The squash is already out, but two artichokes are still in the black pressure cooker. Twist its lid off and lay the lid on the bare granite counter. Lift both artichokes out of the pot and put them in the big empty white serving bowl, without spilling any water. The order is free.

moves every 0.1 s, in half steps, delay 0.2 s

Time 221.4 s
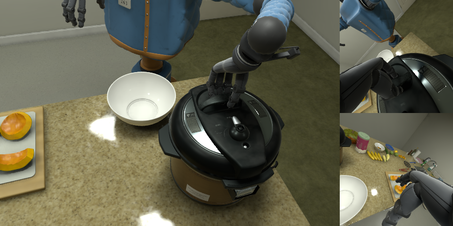C549 R444615444500600500453500412096t517487622i529606624m506607625r482607621e389581502 L543631373497594466537469412003t516468623i524448624m506450624r486439621e577595436

Li499513495
Lt504473490
Lt504471488i499514494
hold
hold
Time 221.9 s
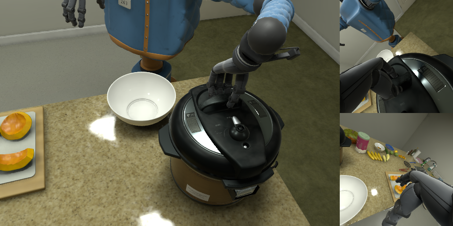C549 R444615444500600500453500412096t517487622i529606624m506607625r482607621e389581502 L543631373497594466536469412002t516468623i524448624m506451623r486440620e577595436

L502498506500494500500
L500500504500488500500
L497502503501482502500
L494502502501478502500
L490504502501476502500
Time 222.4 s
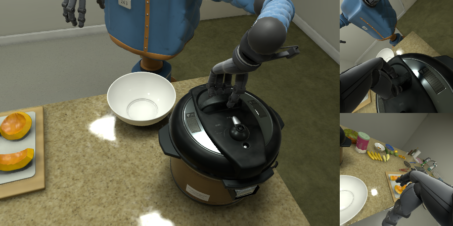C549 R445615445500600500453500412096t517487622i529606624m506607625r482607621e389581502 L543631373501594466545469416002t514468623i524449623m506451623r486440620e578595436

L487504501498476501500
L487502499500476500500t508471488i499511495r500504499
L487502499501474502500
L487502499501474502500
L489502498501474502500
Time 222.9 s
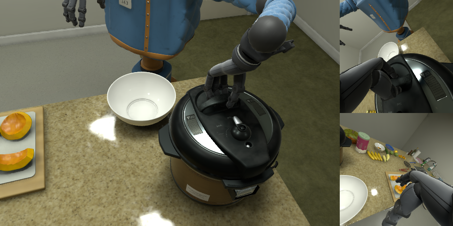C549 R444615445500600500453500412096t517487622i529606624m506607625r482607621e389581502 L542632373508594466560469427001t514468623i524450623m506451623r486440620e579596437

L489502498501474502500
L490502497501474502500
L493502498501474502500
L493502498501476502500
L496502500501482502500
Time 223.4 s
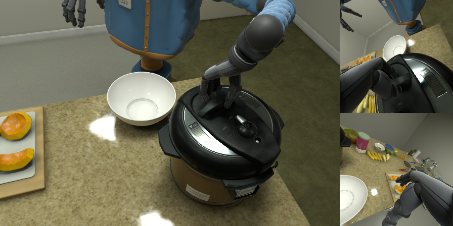C549 R444615445500600500453500412096t517487622i529606624m506607625r482607621e389581502 L539632372515594469576469442001t515467622i524449623m506451623r486441620e580596437

L498502501500488500500
L501502504500492500500t507472489r500504499
hold
L503502503
hold
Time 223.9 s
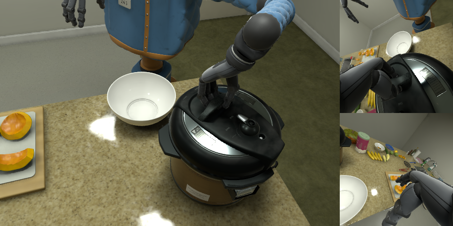C549 R444615445500600500453500412096t517487622i529606624m506607625r482607621e389581502 L539632371519594471581468450000t516467622i524449623m506451623r486441620e581596437

hold
L503502503497500497500
L505502502492502490500
L504504500487502482500r500505498e483484494
L506506500483504477500
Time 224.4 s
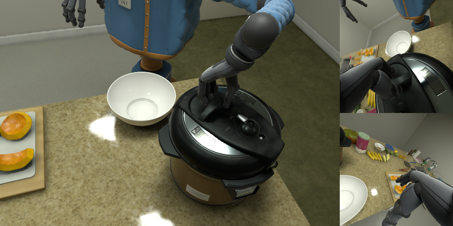C549 R444615445500600500453500412096t517487622i529606624m506607625r482607621e389581502 L539632371522592468579464450000t516467622i524449623m506451623r486441620e581596437

L506506500481506473500
L506506500480504471500
L506506500480504469500
L506504500478506472500i499513495m500504499r500499501
L506504500478506472500t504478490i499513494m500504498r500499501
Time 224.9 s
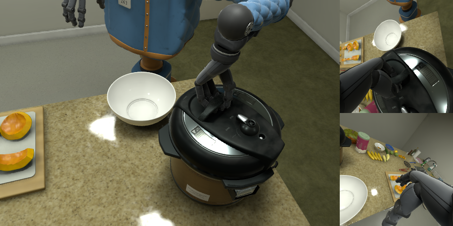C549 R444615445500600500453500412096t517487622i529606624m506607625r482607621e389581502 L540632370543576451564437456000t518462621i524450623m506455621r487446619e581594438

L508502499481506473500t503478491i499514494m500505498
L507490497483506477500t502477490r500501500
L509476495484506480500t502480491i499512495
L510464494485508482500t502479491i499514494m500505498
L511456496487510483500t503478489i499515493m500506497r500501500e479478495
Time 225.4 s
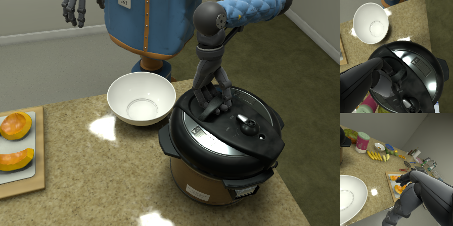C549 R444615444500600500453500412096t517487622i529606624m506607625r482607621e389581501 L542629368555555437544417466000t518459621i524449624m506455622r487445620e581593438

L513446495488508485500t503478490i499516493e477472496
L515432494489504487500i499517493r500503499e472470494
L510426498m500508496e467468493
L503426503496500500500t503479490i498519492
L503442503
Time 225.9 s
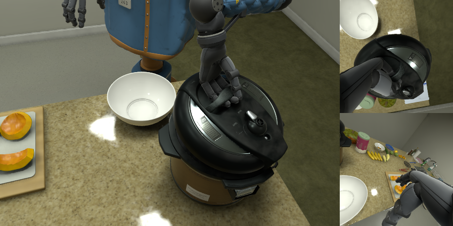C549 R444615444500600500453500412096t517487622i529606624m506607625r482607621e389581502 L545615365558541429531409472000t517457621i524448625m506454624r487444620e580587439

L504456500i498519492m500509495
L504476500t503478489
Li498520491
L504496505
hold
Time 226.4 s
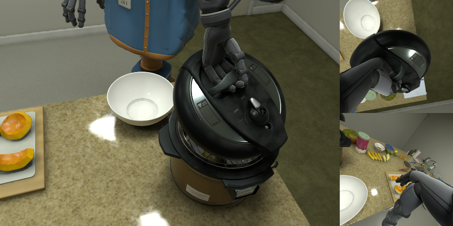C549 R444615444500600500453500412096t517487622i529606624m506607625r482607621e389581502 L545606365558541429531409473000t517456621i524447626m506454624r487444621e578584440

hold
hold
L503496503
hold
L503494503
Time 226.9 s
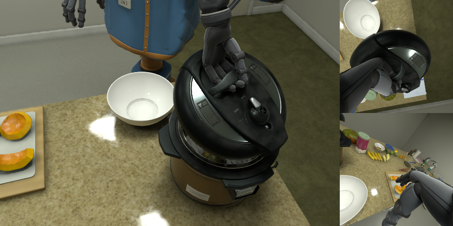C549 R444615444500600500453500412096t517487622i529606624m506607625r482607621e389581502 L545606365558541429531409473000t517456621i524448625m506454624r487444621e578584440

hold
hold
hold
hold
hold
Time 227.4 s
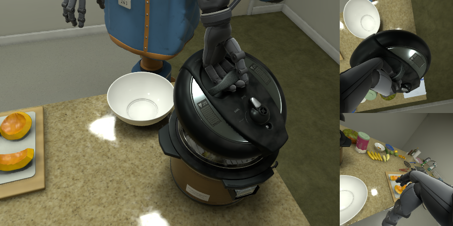C549 R444615444500600500453500412096t517487622i529606624m506607625r482607621e389581502 L545606365558541429531409473000t517456621i524448625m506454624r487444621e578584440

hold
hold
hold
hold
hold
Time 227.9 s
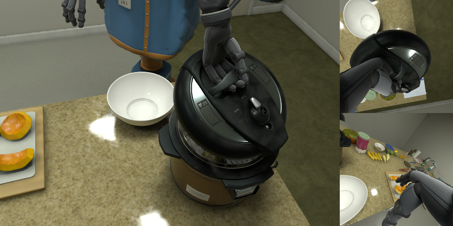C549 R444615444500600500453500412096t517487622i529606624m506607625r482607621e389581502 L545606365558541429531409473000t517456621i524448625m506454624r487444621e578584440

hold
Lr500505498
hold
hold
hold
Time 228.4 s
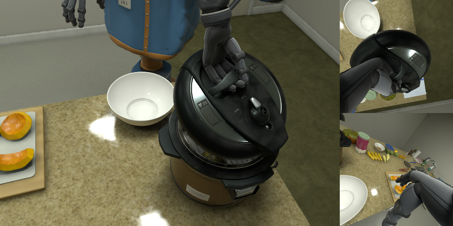C549 R444615444500600500453500412096t517487622i529606624m506607625r482607621e389581502 L545606365558541429531409473000t517456621i524448625m506454624r487444621e578584440

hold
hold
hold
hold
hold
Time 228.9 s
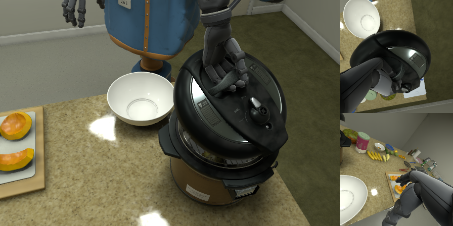C549 R444615444500600500453500412096t517487622i529606624m506607625r482607621e389581502 L545606365558541429531409473000t517456621i524448625m506454624r487444621e578584440

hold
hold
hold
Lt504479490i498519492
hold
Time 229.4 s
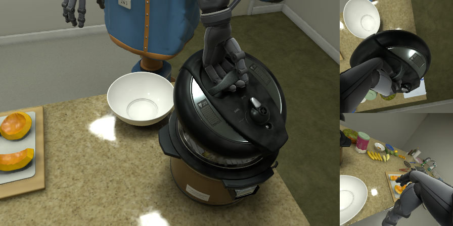C549 R444615444500600500453500412096t517487622i529606624m506607625r482607621e389581502 L545606365558541429531409473000t517456621i524448625m506454624r487444621e578584440

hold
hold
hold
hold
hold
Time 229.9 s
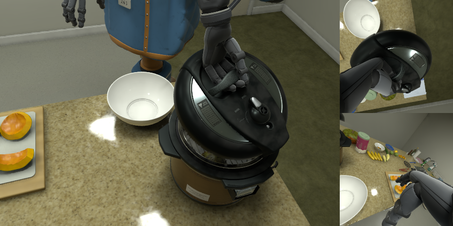C549 R444615444500600500453500412096t517487622i529606624m506607625r482607621e389581502 L545606365558541429531409473000t517457621i524447626m506454624r487444621e578584440

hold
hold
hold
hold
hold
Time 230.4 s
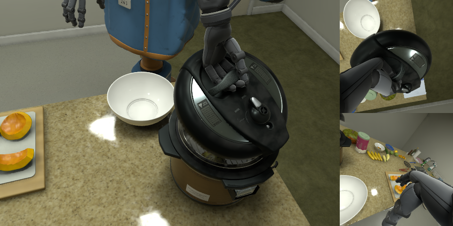C549 R444615444500600500453500412096t517487622i529606624m506607625r482607621e389581502 L545606365558541429531409473000t517457621i524447626m506454624r487444621e578584440

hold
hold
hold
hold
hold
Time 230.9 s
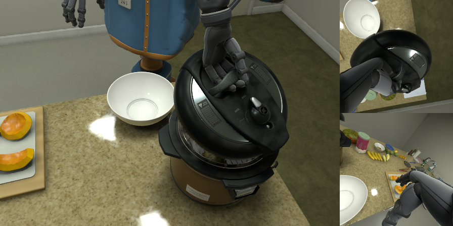C549 R444615444500600500453500412096t517487622i529606624m506607625r482607621e389581502 L545606365558541429531409473000t517457621i524447626m506454624r487444621e578584440

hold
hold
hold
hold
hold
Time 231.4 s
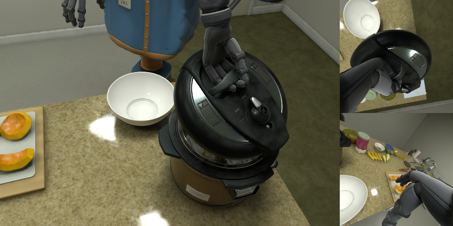C549 R444615444500600500453500412096t517487622i529606624m506607625r482607621e389581502 L545606365558541429531409473000t517457621i524447626m506454624r487444621e578584440

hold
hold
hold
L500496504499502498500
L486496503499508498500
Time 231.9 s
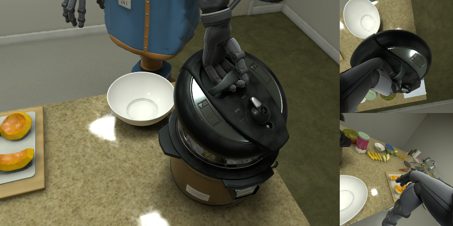C549 R444615444500600500453500412096t517487622i529606624m506607625r482607621e389581502 L545606365558541429531409473000t517457621i524447626m506454624r487444621e578584440

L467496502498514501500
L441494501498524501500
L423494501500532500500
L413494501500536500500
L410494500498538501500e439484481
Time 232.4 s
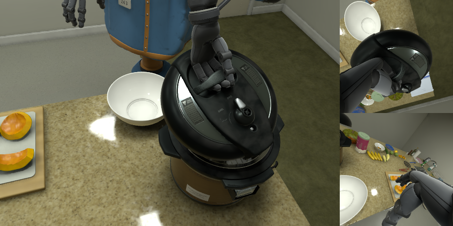C549 R444615444500600500453500412096t517487622i529606624m506607625r482607621e389581502 L532606364545540420525409468000t517457621i524447626m506454624r487444620e573583438

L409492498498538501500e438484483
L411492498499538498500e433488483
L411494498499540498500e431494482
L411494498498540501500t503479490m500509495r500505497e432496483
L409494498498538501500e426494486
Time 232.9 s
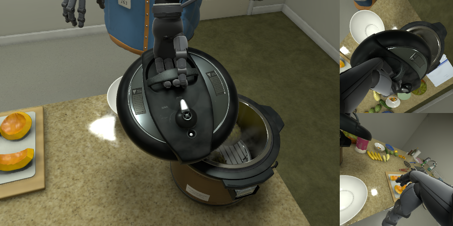C549 R444615444500600500453500412096t517487622i529606624m506607625r482607621e389581502 L505605361514540410511409461000t517457621i524447626m506454624r487445620e562580434

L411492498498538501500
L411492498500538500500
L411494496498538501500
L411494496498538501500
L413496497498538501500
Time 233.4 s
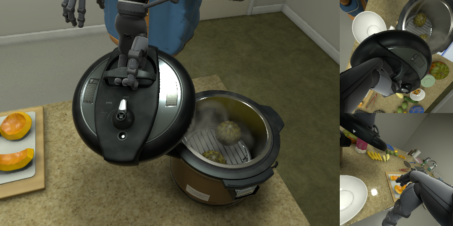C549 R444615444500600500453500412096t517487622i529606624m506607625r482607621e389581502 L478605359482540410497409459000t517457621i524447626m506455624r487445620e547580431

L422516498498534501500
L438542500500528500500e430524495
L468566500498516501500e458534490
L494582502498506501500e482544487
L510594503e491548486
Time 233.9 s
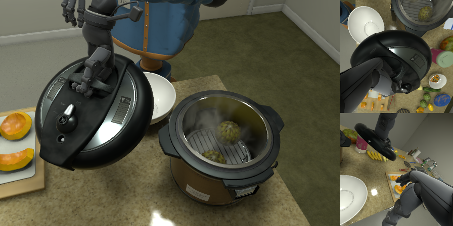C549 R444615444500600500453500412096t517487622i529606624m506607625r482607621e389581501 L456613357458541419485409462000t517457621i524447626m506455624r487445620e535585429

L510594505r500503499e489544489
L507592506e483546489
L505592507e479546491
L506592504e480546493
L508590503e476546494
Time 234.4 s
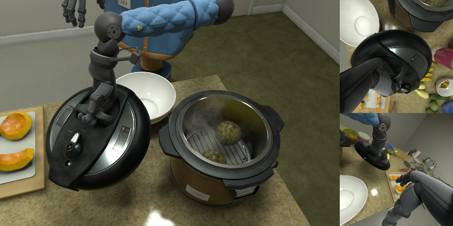C549 R444615444500600500453500412096t517487622i529606624m506607625r482607621e389581501 L457641357458541419485409462000t517457621i524447626m506455624r487445620e539596426

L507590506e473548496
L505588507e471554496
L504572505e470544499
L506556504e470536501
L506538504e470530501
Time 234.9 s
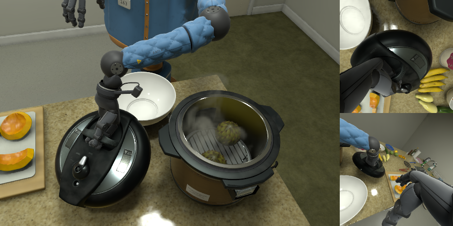C549 R444615444500600500453500412096t517487622i529606624m506607625r482607621e389581501 L457666357458541419485409462000t517457621i524447626m506455624r487445620e538608425

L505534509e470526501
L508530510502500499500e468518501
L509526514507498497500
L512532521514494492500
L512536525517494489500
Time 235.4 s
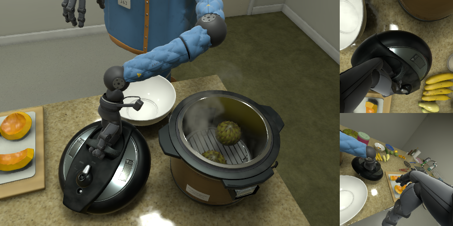C549 R444615445500600500453500412096t517487622i529606624m506607625r482607621e389581501 L458676358459543420485410460000t517457621i524448626m506455623r487446620e537612425

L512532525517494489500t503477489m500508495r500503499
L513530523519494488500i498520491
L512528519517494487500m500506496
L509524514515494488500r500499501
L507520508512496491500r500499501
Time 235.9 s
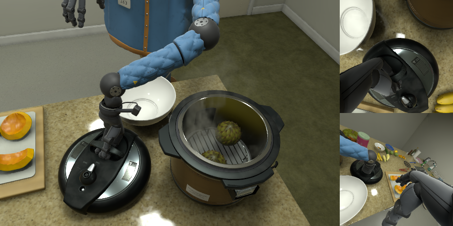C549 R444615445500600500453500412096t517487622i529606624m506607625r482607621e389581501 L460686363468558425480418446000t517457622i524448625m506456623r487449618e531616425

L505516502510498494500t502482492i499515494m500504497
L504510500t501494498i500506498m500502499r500501499
Lt500501500i500501500m500499500r500500499
L506496504t500501500i500500499m500499500r500499499
Lt499502500i500500499m500498500r500497500
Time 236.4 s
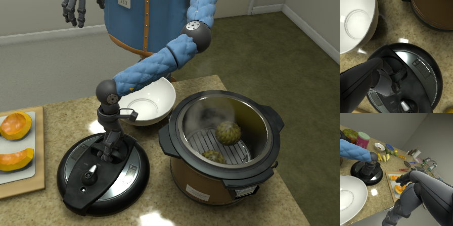C549 R444615444500600500453500412096t517487622i529606624m506607625r482607621e389581501 L460690364472564428478423440000t518458622i524445626m506455623r487449619e527619426

Lt499502500i500500499m500498500r500497500
Lt499507501i501493500m500493500r499494501
Lt499514502i501489499m500486501r499487502
Lt499514502i501489499r499489502
Lt499508501i501495499m500487501
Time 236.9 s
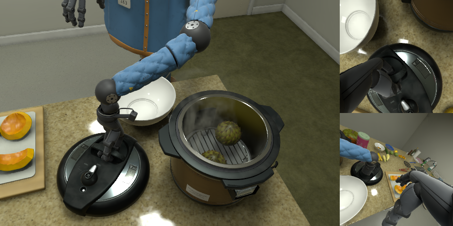C549 R444615445500600500453500412096t517487622i529606624m506607625r482607621e389581501 L460690364472564429477423440006t518465622i525439625m506447623r486441619e527618426

Lt500502500i500499500
Lm500492501
Lm500492502
Lm500492502
Lm500492502
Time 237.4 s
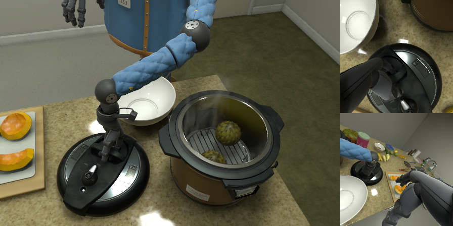C549 R444615445500600500453500412096t517487622i529606624m506607625r482607621e389581501 L460689364472564429477423440020t517472623i525434625m506438623r486434621e526618426

Lm500491502
Lm500491502
L507504506501500497500t500503500i500497500m500487502r500497500
L509502512503500497500t500504500i500496500m500485502r500496500
L510498515506500498500i500497500
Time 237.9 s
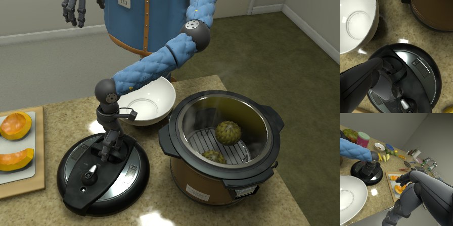C549 R444615445500600500453500412096t517487622i529606624m506607625r482607621e389581501 L460689364472564429477424440022t517473623i525433625m506436623r486433621e526618426

L511496517507500497500t500505500i500495500m500482502r500495500
L511496517507500497500t500503500i500497500m500485502r500497500
L511490517509500496500t500506500i501494500m500483501r499494500
L512484519513500495500t500503500i500497500m500487500r500497500
L510474520515500494500t500506500i500495500m500488499r500495500
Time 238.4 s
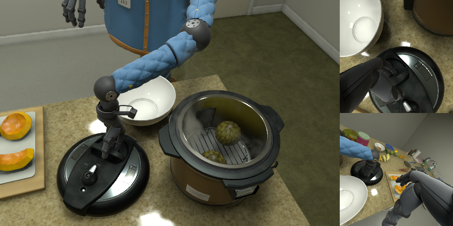C549 R444615445500600500453500412096t517487622i529606624m506607625r482607621e389581501 L461687367474570433475429435039t517479623i526427625m506420625r485427621e527617426

L510462520517498494500i500496500m500501499r500496500
L511452517517490494500t500505500i500495500m500506500r500495500
L512448515511480496500t500504500i500496500r500496500
L512450508505470496500m500504500
L512456504499464498500t500503500i500498500m500501500r500498500e459476509
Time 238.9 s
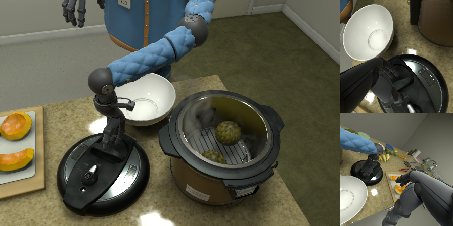C549 R444615445500600500453500412096t517487622i529606624m506607625r482607621e389581501 L463677371483580442478440424052t517486623i527420625m506417625r484420621e524612426

L510456505496462500500e467480508
L510456505496462500500t500502500i500498500m500499500r500498500e465486509
L510458505496462501500
L510456503496464501500t500502500i500498500m500498500r500498500
L511458502496464500500
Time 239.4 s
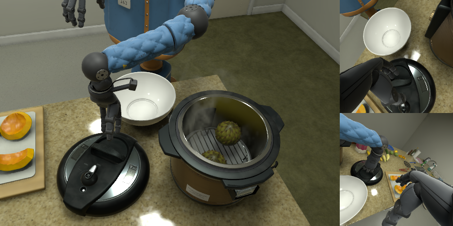C549 R444615445500600500453500412096t517487622i529606624m506607625r482607621e389581501 L465665371504578438505438422056t517489623i527417625m506417625r484417621e523605427

L511458502497462499500t500502500i500498500m500498500r500498500
L516462502501462502500
L522464502501462504500t500502500i500498500m500498500r500498500
L530468501505464507500
L535472502507464508500t500502500i500498500m500498500r500498500
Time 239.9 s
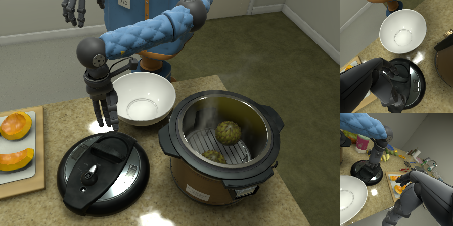C549 R444615445500600500453500412096t517487622i529606624m506607625r482607621e389581501 L468654371525578443532437429061t517492623i527415625m506415624r484415621e522601427

L538474498507464508500
L536474499507464508500t500502500i500498500m500498500r500498500
L537474501508464510500
L539476500508464510500t500502500m500498500r500498500e486492503
L539476500507464508500i500499500
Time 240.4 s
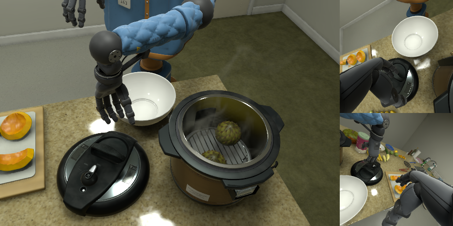C549 R444615445500600500453500412096t517487622i529606624m506607625r482607621e389581501 L477647370536584459560446441065t517494623i527412625m506412624r484412621e527598427

L538474498507464508500t500502500i500498500m500498500r500498500
L537474501510464509500
L539476500510464509500t500502500i500498500
L540478499505464509500t500502500m500499500r500499500
L543480501504466509500t500502500i500498500m500498500r500498500
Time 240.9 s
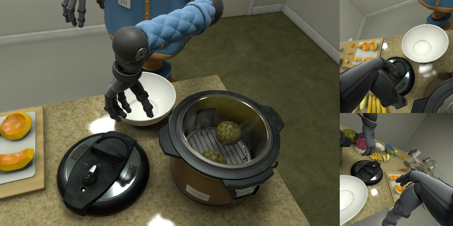C549 R444615445500600500453500412096t517487622i529606624m506607625r482607621e389581501 L486640369539590480581456461070t517496623i528410625m506410624r484410621e533596426

L545482500504464509500t500502500
L549486498502464510500t500502500i500498500m500498500r500498500
L550490496500464511500
L550490496498464511500t500502500i500498500m500498500r500498500e536494505
L551490498498464511500
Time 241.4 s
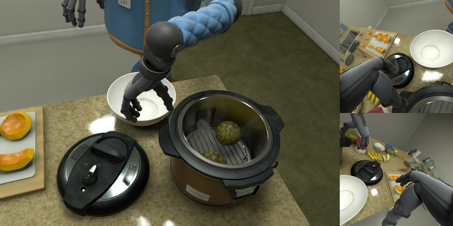C549 R444615445500600500453500412096t517487622i529606624m506607625r482607621e389581501 L497635368535593494593464490075t516499623i528407625m506407624r483407621e548595427

L552490497498464511500t500502500i500498500m500498500r500498500
L552492497500464511500
L551490498500464511500t501502500i500498500m500498500r500498500
L551490498498464511500
L552490497498464511500t500502500i500498500m500498500r500498500
